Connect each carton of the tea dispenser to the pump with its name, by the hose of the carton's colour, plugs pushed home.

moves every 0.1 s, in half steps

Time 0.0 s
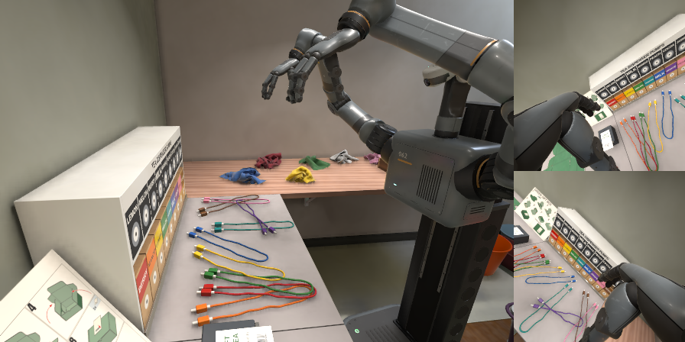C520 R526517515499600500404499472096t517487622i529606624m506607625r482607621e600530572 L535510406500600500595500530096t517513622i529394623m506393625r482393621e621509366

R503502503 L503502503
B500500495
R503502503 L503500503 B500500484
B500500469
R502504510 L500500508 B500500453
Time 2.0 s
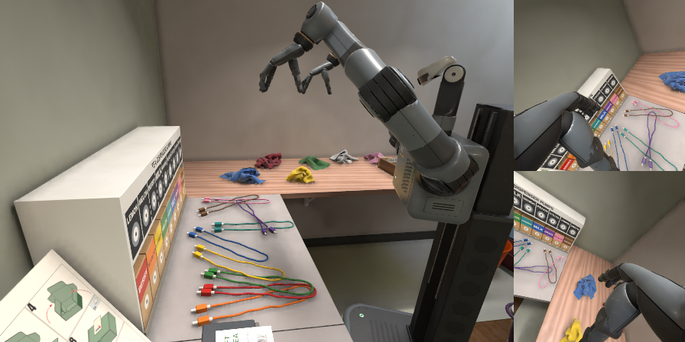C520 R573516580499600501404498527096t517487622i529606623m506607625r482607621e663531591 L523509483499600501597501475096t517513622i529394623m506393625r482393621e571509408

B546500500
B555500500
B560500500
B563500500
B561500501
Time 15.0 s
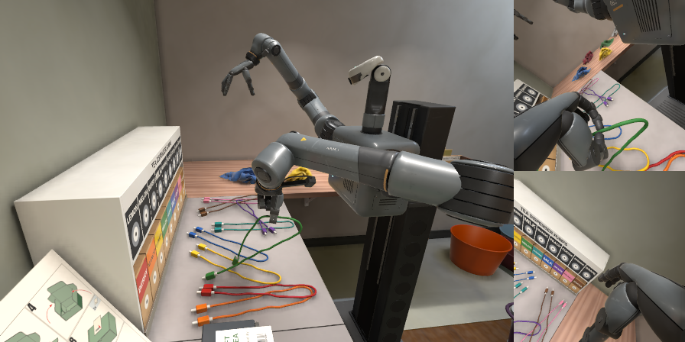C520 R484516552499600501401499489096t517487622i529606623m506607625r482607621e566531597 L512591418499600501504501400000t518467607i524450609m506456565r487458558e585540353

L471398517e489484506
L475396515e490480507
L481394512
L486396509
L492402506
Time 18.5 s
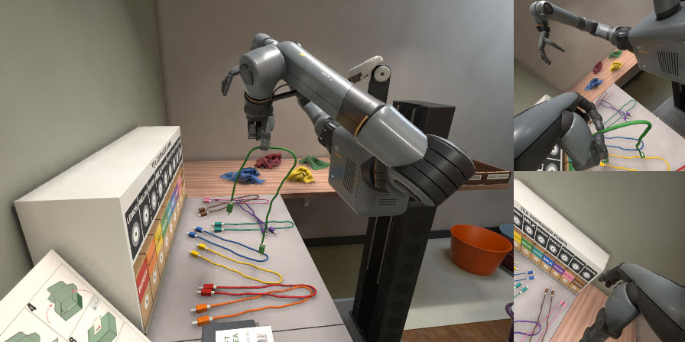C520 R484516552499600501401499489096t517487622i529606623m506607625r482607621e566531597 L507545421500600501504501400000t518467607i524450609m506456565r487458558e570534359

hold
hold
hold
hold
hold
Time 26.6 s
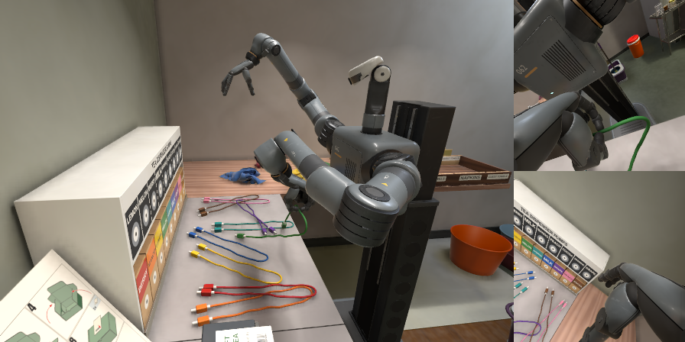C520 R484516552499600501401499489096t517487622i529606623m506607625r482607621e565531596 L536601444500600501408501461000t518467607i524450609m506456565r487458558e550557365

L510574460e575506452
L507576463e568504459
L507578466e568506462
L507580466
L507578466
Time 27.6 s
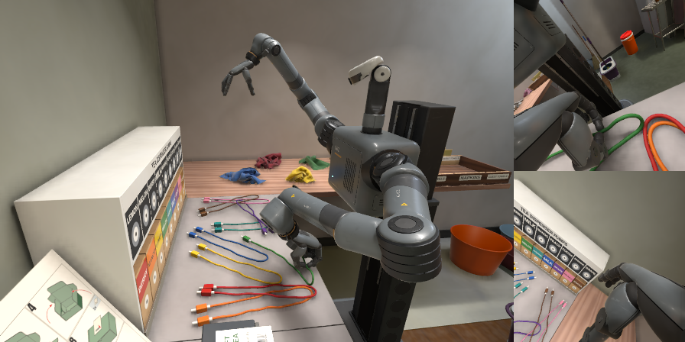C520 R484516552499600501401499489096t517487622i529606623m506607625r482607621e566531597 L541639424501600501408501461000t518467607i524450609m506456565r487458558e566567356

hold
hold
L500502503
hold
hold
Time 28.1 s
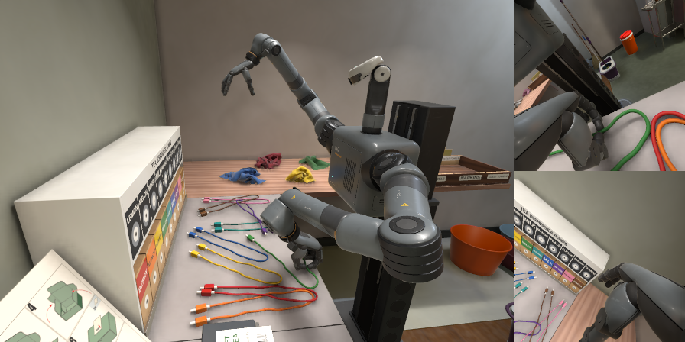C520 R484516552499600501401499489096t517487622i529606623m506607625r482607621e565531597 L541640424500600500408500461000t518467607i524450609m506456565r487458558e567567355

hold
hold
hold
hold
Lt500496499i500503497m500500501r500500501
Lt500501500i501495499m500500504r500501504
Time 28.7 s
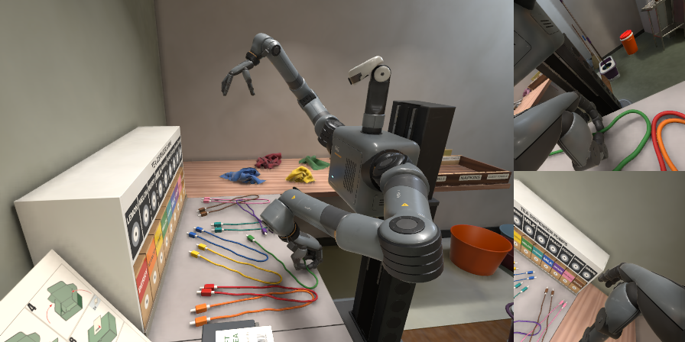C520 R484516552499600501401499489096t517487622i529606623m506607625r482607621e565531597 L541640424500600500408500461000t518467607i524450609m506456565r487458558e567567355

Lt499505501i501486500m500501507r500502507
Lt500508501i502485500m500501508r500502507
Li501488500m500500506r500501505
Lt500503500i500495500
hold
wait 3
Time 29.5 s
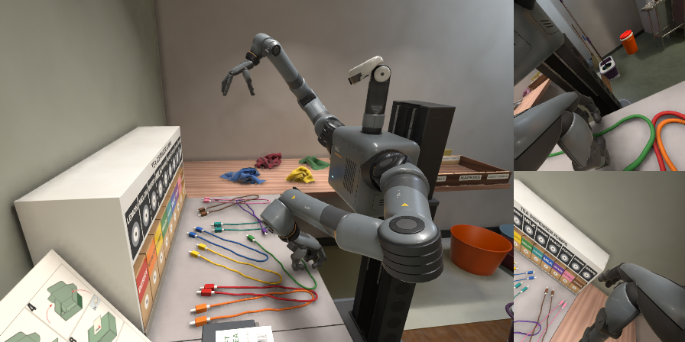C520 R484516552499600501401499489096t517487622i529606623m506607625r482607621e565531597 L541640424500600500408500461012t517474608i526433609m506456575r487460567e567567355

hold
hold
L499492504
L499472504
L497456503
L497450503
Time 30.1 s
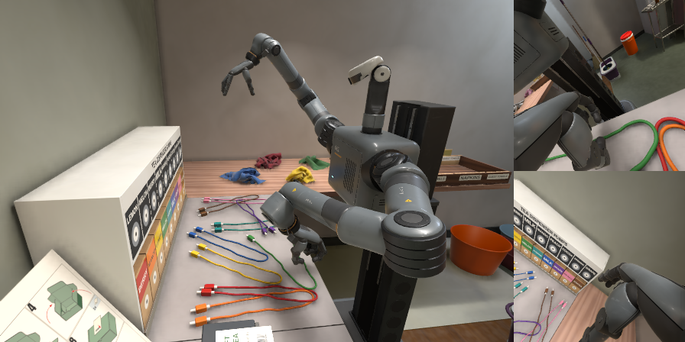C520 R484516552499600501401499489096t517487622i529606623m506607625r482607621e565531597 L541635424500600501408500461012t517474608i526433609m506456575r487460567e568565355

L500454503
L500460503
L497474503
L497490503
hold
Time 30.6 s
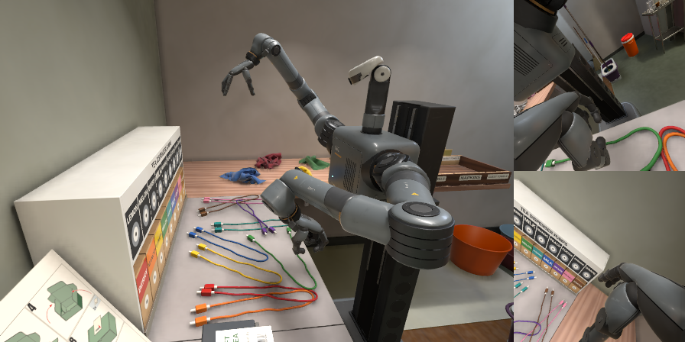C520 R484516552499600501401499489096t517487622i529606623m506607625r482607621e565531597 L541625424500600501408500461012t517474608i526433609m506456575r487460567e569560355

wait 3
L499502504t500501501i500499502
Lt500507508i501491510
Lt500518515i502477516
Lt500529513i503469512
Lt500531505i502475504
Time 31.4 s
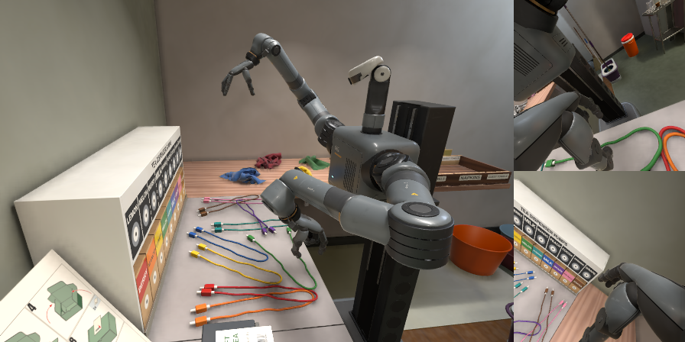C520 R484516552499600501401499489096t517487622i529606623m506607625r482607621e565531597 L541625424500600501408500461042t517491622i528410625m506456575r487460567e568560355

hold
Lt500511499i501494499
hold
hold
hold
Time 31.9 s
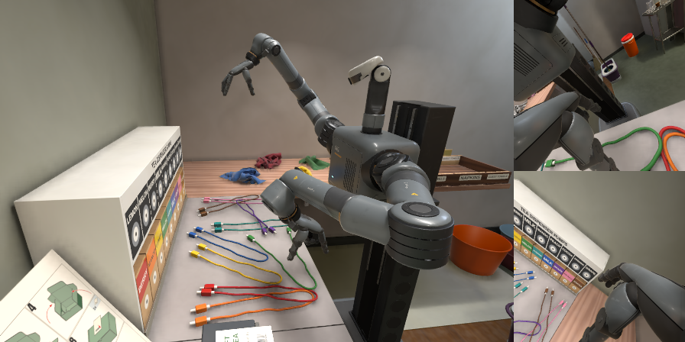C520 R484516552499600501401499489096t517487622i529606623m506607625r482607621e565531597 L541625424500600501408501461070t517513622i529397624m506456575r487460567e568560355

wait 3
Rm500487500r500495501
Rm500461491r502473499
Ri500499500m500444469r505441478
Rm500454455r504442453
Rm500477461r502466449
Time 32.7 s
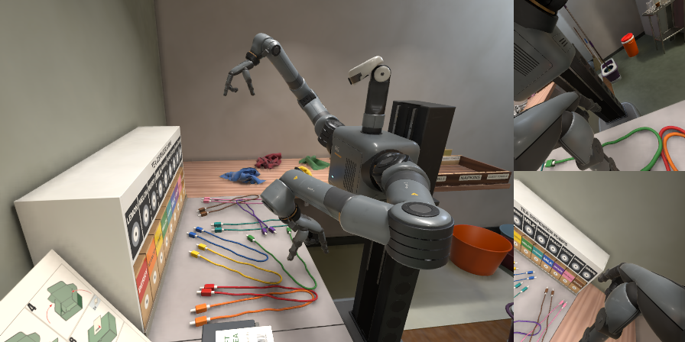C520 R484516552499600501401499489074t517487622i529605624m506550596r487549599e565531597 L541625424500600501408501461070t517513622i529397624m506456575r487460567e568560355

Rm500494480
Rr500499491
Rm500500498r500500497
hold
hold
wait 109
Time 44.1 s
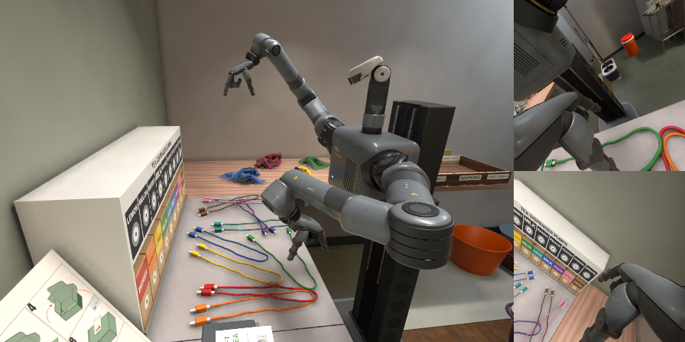C520 R484516552499600501401499489071t517487622i529605624m506544575r487540567e565531597 L541625424500600501408500461070t517513622i529397624m506456575r487460567e568560355

R500504506489496515500t500501500i500497501 L487502496493480510500t500495501i500501500e545464487
R503506508481494526500t500506502i499488502 L474502490488460522500t500487502i499506501
R507504510485496519500t500512502i498484501 L469504490490456526500t500483501i499511500
R506504505493498507500t500514501i499487500 L464506491494460521500t500486500i499509499
Rt500511500i499490500 L454510490497460521500t500488500e565496486
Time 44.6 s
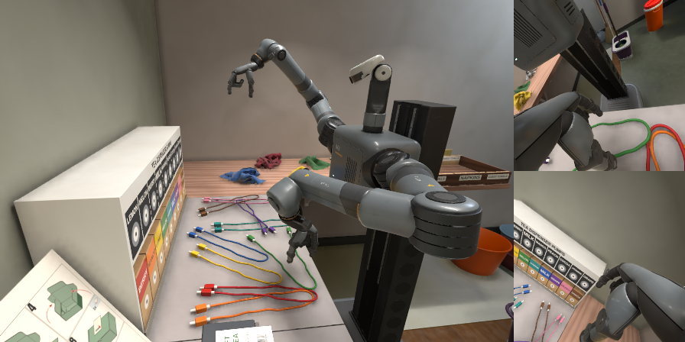C520 R485516552486599491402485487049t517500624i527588625m506544575r487540567e576532599 L533626420484598490427482434045t517495623i527410625m506456575r487460567e576554353

Rt500509499i499489500 L446512488501456525500t500488500i500506499e577520485
Rt500511500i499488500 L446512491505452527500t500485500i499510500e579526486
Rt500513500i499489500 L445510495508450527500t500487500i499512500e573522489
Rt500511500i499488500e474492495 L442510498511452526500i499512500e569520493
Rt500509500i500495500 L441508499514452526500t500494500i499512500e566526496
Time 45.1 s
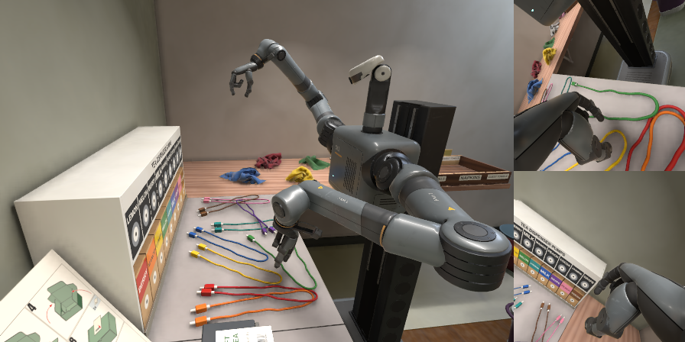C520 R484516552486599491402485487027t517515624i526572625m506544575r487540567e576533599 L520628417468594486464474410022t517478623i526423625m506456575r487460567e588567350

Rt500507500i500494500 L439506498515454528500t500505500i500502500e572546499
Rt500508500 L440506494518454528500t500498499i500505499m500500498r500500499e568540503
Rt500504499i499491498r500500499 L439506489519454529500t500499500i500504500m500499500r500499500
Rt499500500i500499500 L437504488522456529500t500497500m500500501r500499500
Rt499500500i500501500 L436506487524456530500t500497500i500503500m500500501r500500501
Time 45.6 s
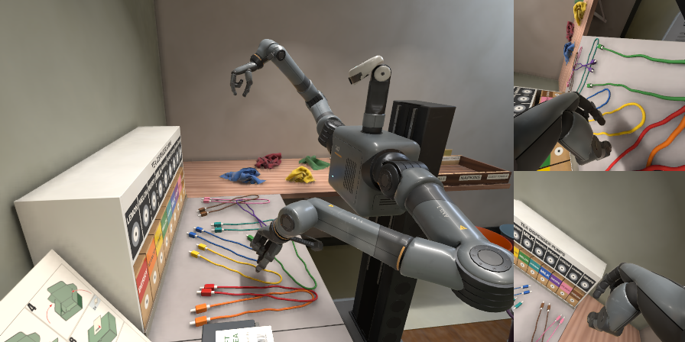C520 R484516552486599491402485487014t517523623i525563624m506544575r487540566e576533599 L504628413452586484510488401016t517476623i525432625m506456575r487459566e599579351

Rt501510498i500493498m500500498r500500499 L434506483524456530500i500503500r500501500
Rt500501500i500501500m500499500r500500501 L433508481525458529500t500500501i500501500
Rt501503500i500498500r500500501 L429510480527460530500t500499500i500502500
Rt500498501i501506501m500500501 L431516483521466525500t500499500i500499500
Ri500503501 L437518488512482514500
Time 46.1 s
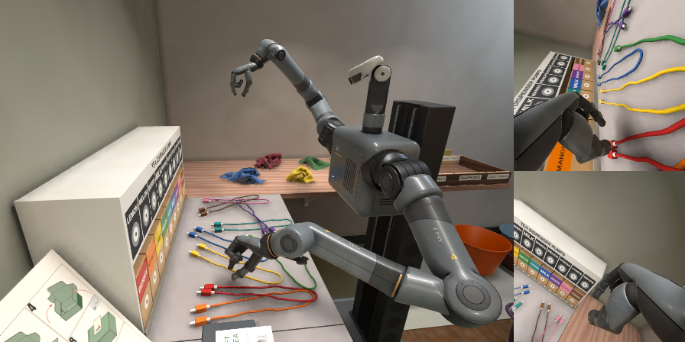C520 R484516552486599491402485487011t517527623i525565624m506544575r487540567e576533599 L485629406437575481546517413013t517474623i525434625m506456575r487460566e605602361

L452516496503494506500i500499500
R497504503 L472512501
L489508503
hold
hold
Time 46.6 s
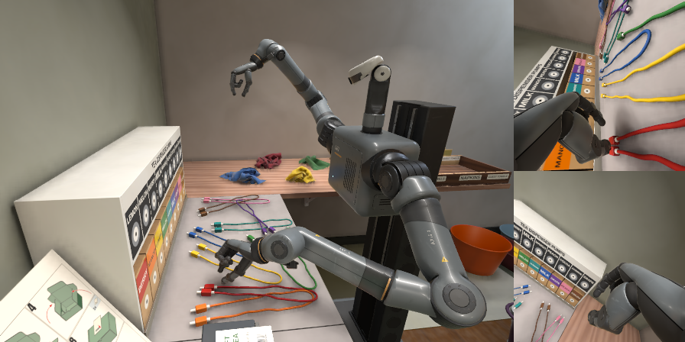C520 R484516552486599491402485487012t517526624i525566625m506544575r487540567e575533599 L479631405436574481547518414013t517474623i525433625m506456575r487460566e601606363

hold
hold
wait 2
R499508504
R499510507
hold
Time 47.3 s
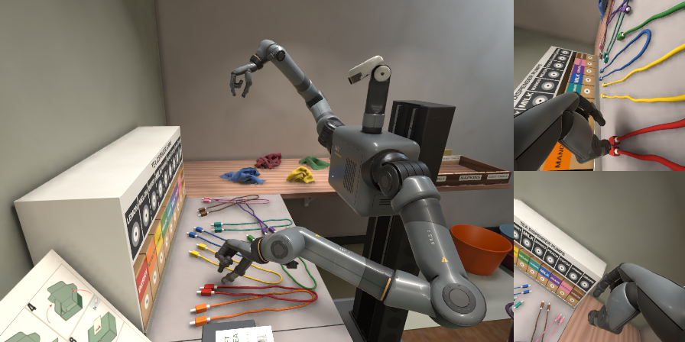C520 R484517553486599491402485487012t517526624i525566625m506544575r487540567e576533599 L479631405436574481547518414013t517474623i525433625m506456575r487460566e601606363

hold
hold
R497504503 L489508498t500496500i500505500
L477512490
L467514483t500496500i500505500
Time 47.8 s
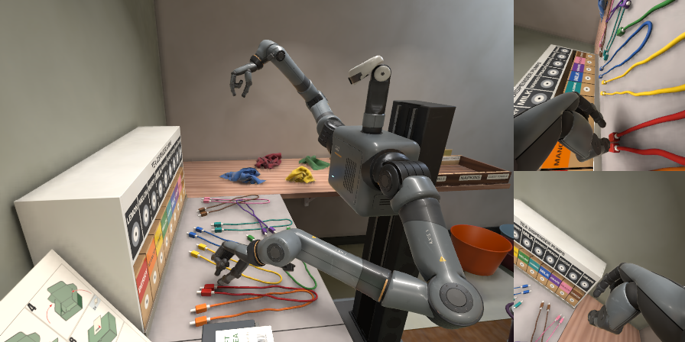C520 R484517553486599491402485487012t517526624i525566625m506544575r487540567e576533599 L476632403436574481547518413007t517471623i525437625m506456575r487460566e599605363

L464516480t500496500i500505500
L468516481i500505500
L474514487t500496500i500505500
L480516492t500496500i500505500
L489520498t500496500i500505500
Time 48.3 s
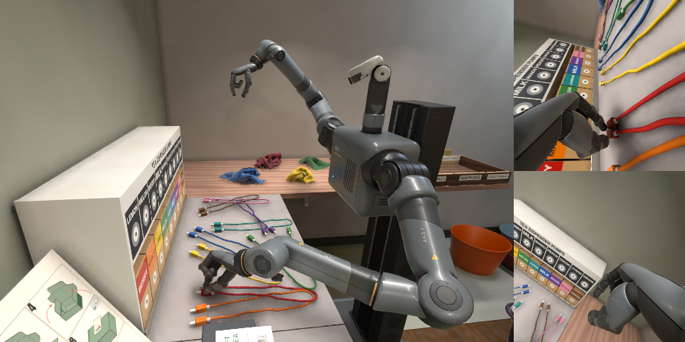C520 R484517553486599491402485487012t517526624i525566625m506544575r487540567e576533599 L469635398436574481547518413000t517465623i524444625m506456575r487460566e593604362

L496518502t500496500i500506500
L499524501t500496500
L491520497t500496500
L484520491t500496500
L480518487t500499500i500503499
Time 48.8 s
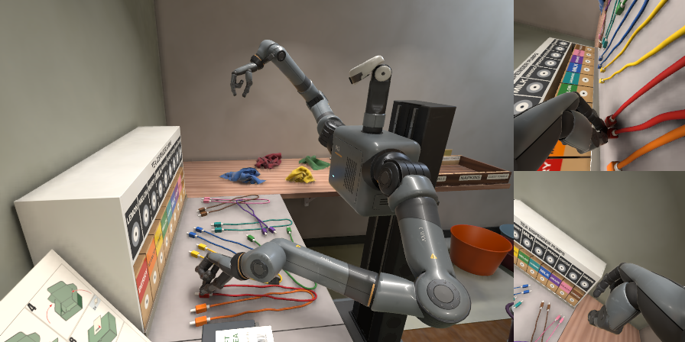C520 R484517553486599491402485487012t517526624i525566625m506544575r487540567e576533599 L467636397435574481546519414000t517461624i524449625m506456575r487460566e592604362

L478518488t500496498i499507497m500500498r500499499
L484518493t501494498i499508497m500500497r500500497
Lm500500497
L497518500m500500497r500500497
Lm500500497r500500497
Lm500500497r500500497
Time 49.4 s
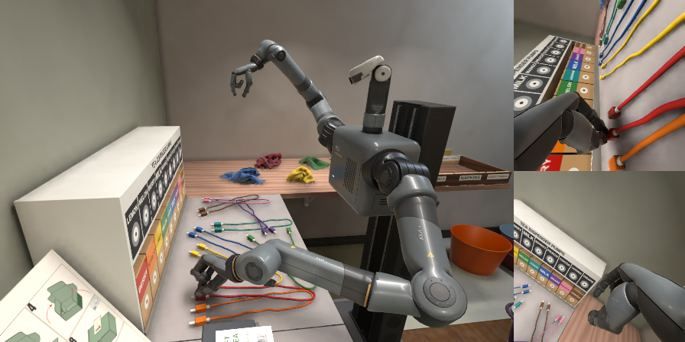C520 R484517553486599491402485487012t517526624i525566625m506544575r487540567e576533599 L464636395435574481547519414000t516461624i524452624m506456571r487460562e589602361

Lm500500497r500500497
Lm500500497
Lm500500497r500499498
L499516501t501494498
L500506503t501499499i500500499m500500501r500500501
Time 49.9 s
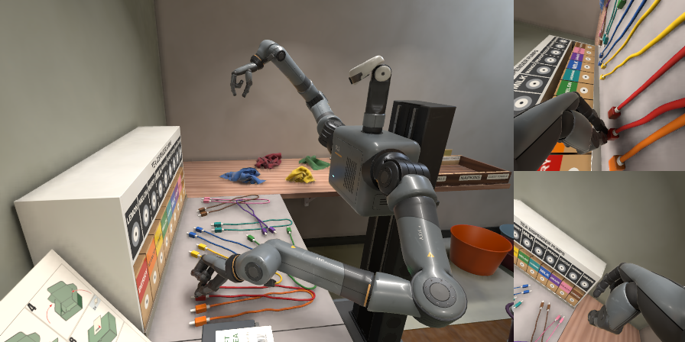C520 R484517553486599491402485487012t517526624i525566625m506544575r487540567e576533599 L464636395435574481547519414000t516461624i524452624m506456566r487459559e589602361

L504494504499502499500t501507500i501490501m500500506r500501505
L518490516499508499500t501512500i502482502r500501506e523472481
L536490531499512501500i501484501m500500506r500500506e535468478
L551492539499516504500t500507500m500500504e546460474
L554494542497518506500e546454474
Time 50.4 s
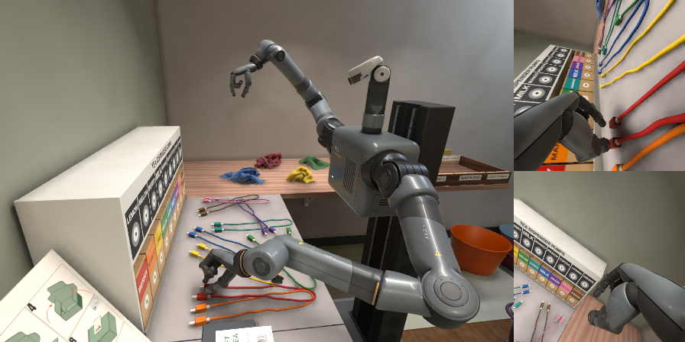C520 R484517553486599491402485487012t517526624i525566625m506544575r487540567e576533599 L471633399433573485540518410011t517473623i525434625m506456574r487460566e594599359

L545496539499516504500
L535500533499512501500
L521502522
L510502515
L503504508500502500500
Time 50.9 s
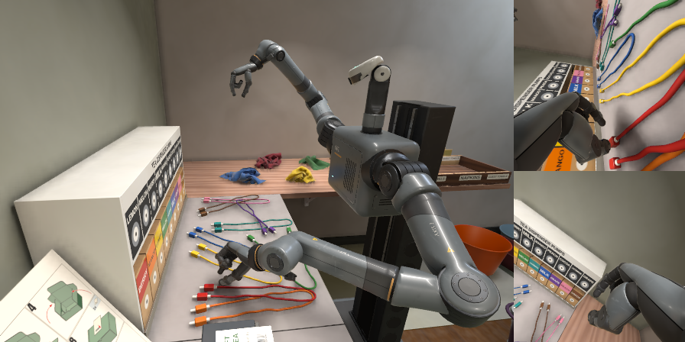C520 R484517553486599491402485487012t517526624i525566625m506544575r487540567e576533599 L479632405431571490532518407012t517474623i525433625m506456575r487460567e599596357

hold
hold
L500502508
hold
hold
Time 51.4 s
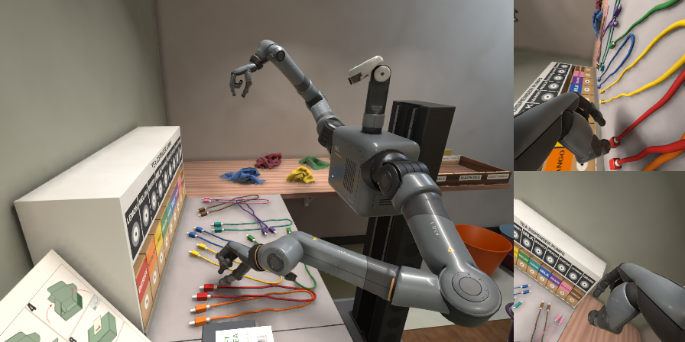C520 R484517553486599491402485487012t517526624i525566625m506544575r487540567e576533599 L479631405430571491531518407012t517474623i525433625m506456575r487460567e599595357

L483516506499506499500
L469528504500510500500
L465530500500508500500
L470528502501506499500
L482524505
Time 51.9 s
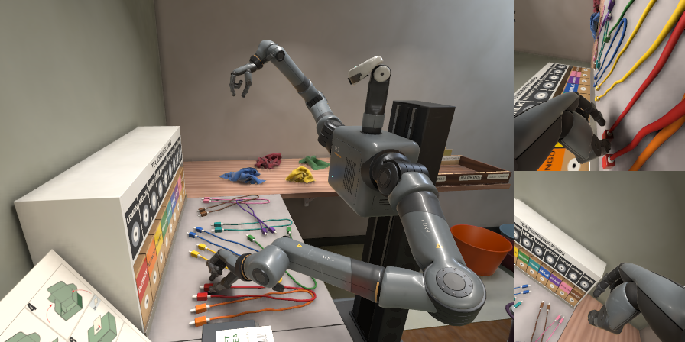C520 R484517553486599491402485487012t517526624i525566625m506544575r487540567e576533599 L471637404430571496525519405012t517474623i525433625m506456575r487460567e592593356

L492520509499502499500
L499514510
L500510508
L500510508
Lt502501501
hold
Lt503502501
hold
Lt504502501
Lt503498501i500504500
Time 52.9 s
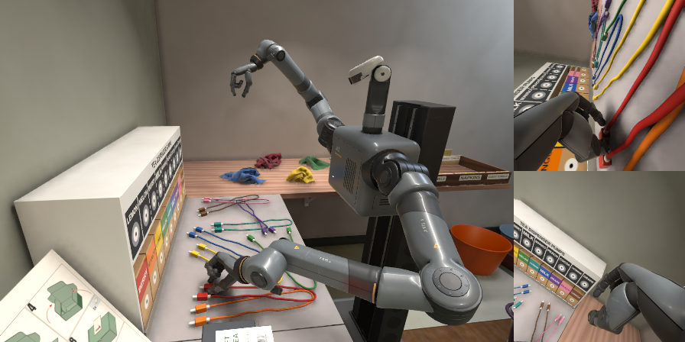C520 R484517553486599491402485487012t517526624i525566625m506544575r487540567e576533599 L471639403430571495525518405011t515473624i525433625m506456575r487460567e590593356

Lt502495500i500506500
L500508508t501494500i499506500
Lt501493500i499507500
Lt501494500i499507500
L500508508t501498499i500504499
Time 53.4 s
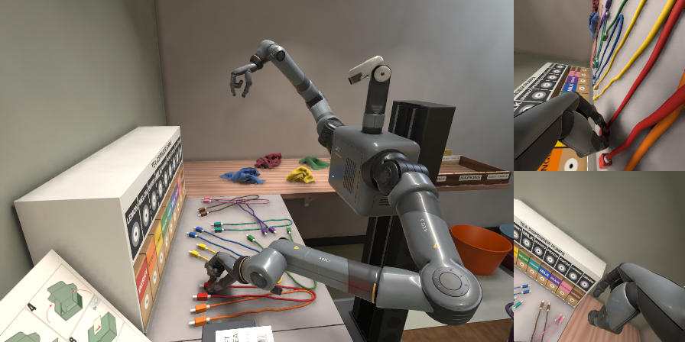C520 R484517553486599491402485487012t517526624i525566625m506544575r487540567e576533599 L471639404430571495525518405003t516468624i525440626m506456575r487460567e590593356

Lt501492497i499509496m500500499r500500499
Lt502485494i499515493m500500497r500500497
Lt503481493i499520491
Lm500500497r500500497
Lt504484495m500500497r500500497
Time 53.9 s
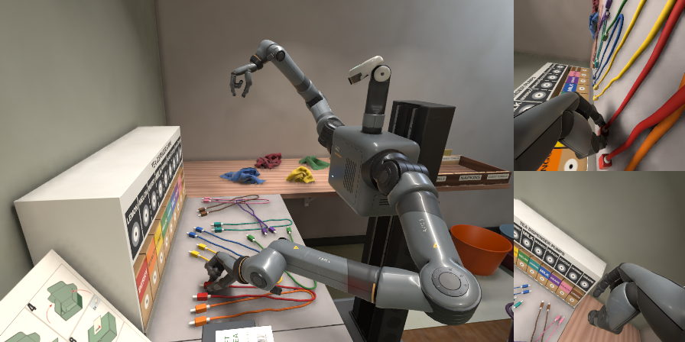C520 R484517553486599491402485487012t517526624i525566625m506544575r487540567e576533599 L470639404430571496525519405000t514465623i525440625m506456572r487460563e590593356

Lm500500497r500500497
Lm500500497r500500497
hold
Lm500500497r500499497
hold
Lt505483494m500500497r500499498
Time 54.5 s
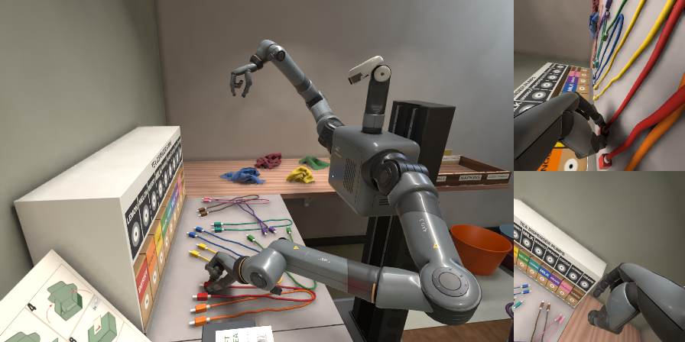C520 R484517553486599491402485487012t517526624i525566625m506544575r487540567e576533599 L470639404430571496525519405000t514465623i525441625m506456567r487459558e590593356

L502504507
L500488508
L499468510m500499498r500499499
L496444513t505489497i499514495
L493430516499498499500t505493499i499510497r500499499
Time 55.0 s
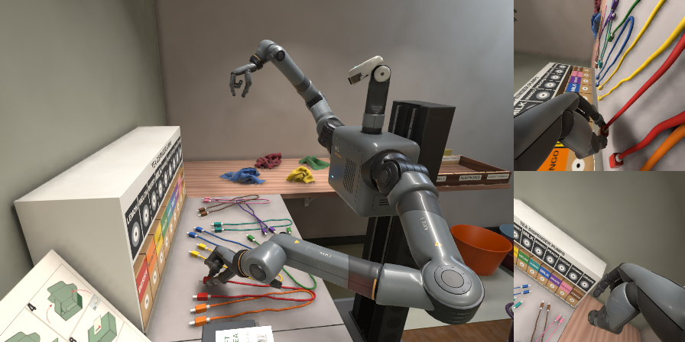C520 R484517552486599491402485487012t517526624i525566625m506544575r487540567e576533599 L470634404430572495525518405001t514465623i525441625m506455564r487458557e590590355

L485418525499494499500
L476410532499492499500i499510497
L470410538501490499500t502491497i499509497
L469410536500490497500
L470410538500490497500
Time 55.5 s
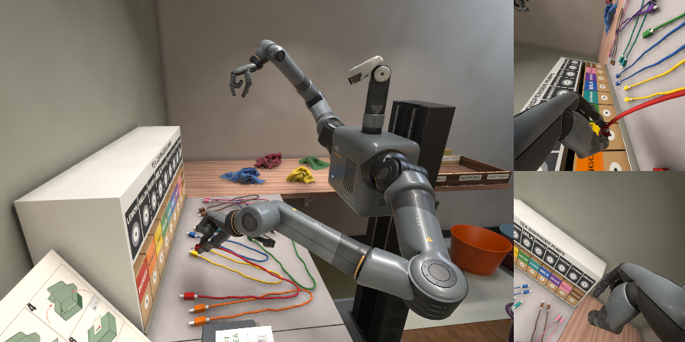C520 R484517553486599491402485487012t517526624i525566625m506544575r487540567e576533599 L464608410432572490533518407002t516467624i525441625m506455563r486457556e580588356

L470410535499490499500
L470412535500492500500
L466412534500492500500
L451428529500492497500
L441448519500494497500
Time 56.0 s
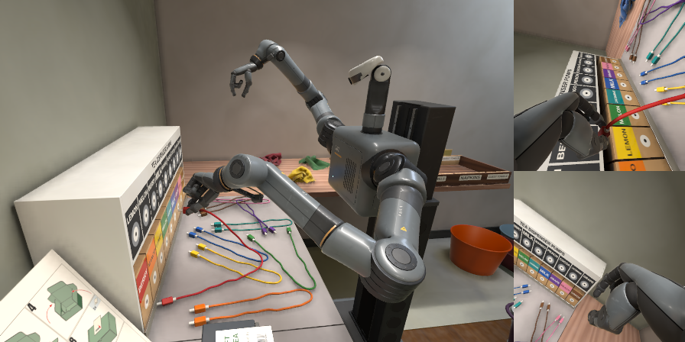C520 R484517553486599492402485487012t517526624i525566625m506544575r487540567e576533599 L455584418434573484541517410002t516467623i525441625m506455563r486457556e562583361

L441470511500496500500t502490497i499510496
L451486503t503488497i499512496
L469498501t503486496i499513495
L486500501t503488497i499511496
Lt502492498i499509497
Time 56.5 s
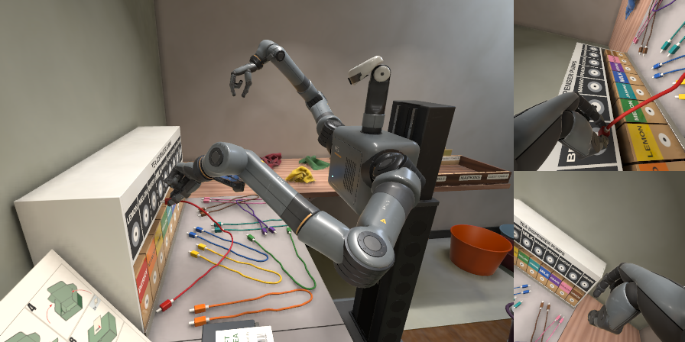C520 R484517553486599491402485487012t517526624i525566625m506544575r487540567e576533599 L444580418434573483542517411002t516467623i525441625m506455563r486457556e553581366

hold
hold
hold
hold
hold
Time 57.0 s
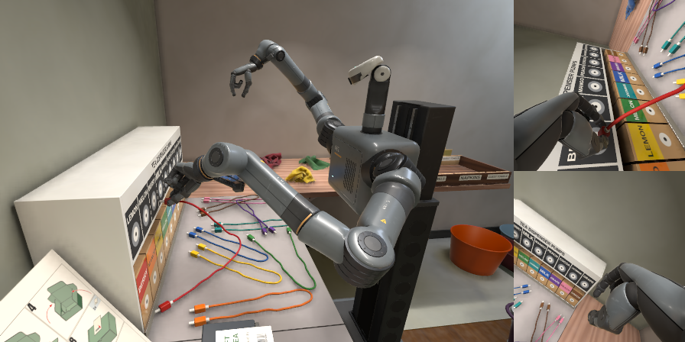C520 R484517553486599491402485487012t517526624i525566625m506544575r487540567e576533599 L444579418434573483542517411002t516467623i525441625m506455563r486457556e553581366

hold
hold
hold
hold
hold
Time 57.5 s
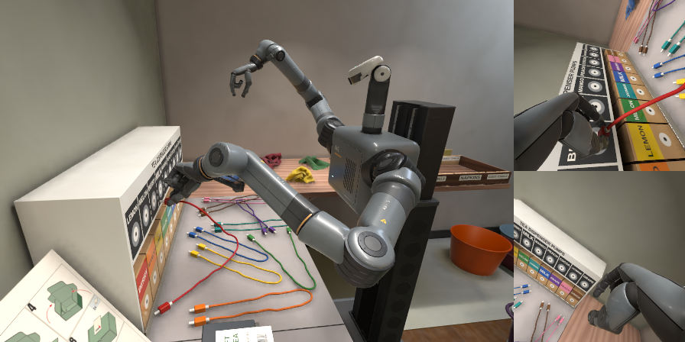C520 R484517553486599491402485487012t517526624i525566625m506544575r487540567e576533599 L444579418434573483542517411002t516467623i525441625m506455563r486457556e553581366

hold
hold
hold
hold
hold
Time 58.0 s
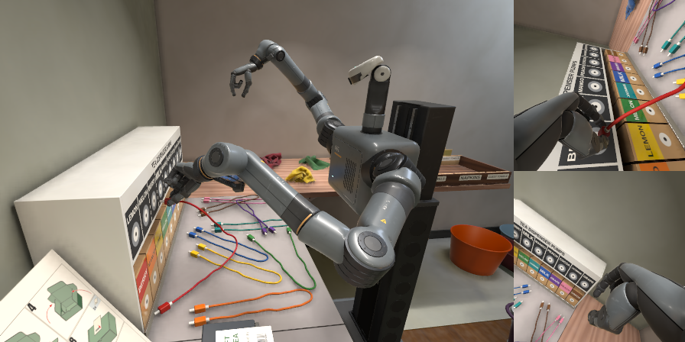C520 R484517553486599491402485487012t517526624i525566625m506544575r487540567e576533599 L444579418434573483542517411002t516467623i525441625m506455563r486457556e553581366

L490498499502508489500
L483494498504516481500
L482494499504512487500t502490497i499510496
L485500502t502488497i499512496
L486502503t502491498i499509497
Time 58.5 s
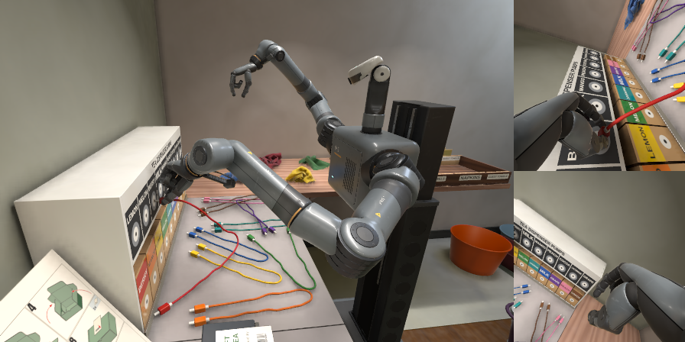C520 R484517553486599491402485487012t517526624i525566625m506544575r487540567e576533599 L441579418439579489537516409002t516467623i525441625m506455563r486457556e549577368

L487502502
L487502502
L487502502
Lt502489497i499511496
Lt502487496i499512495
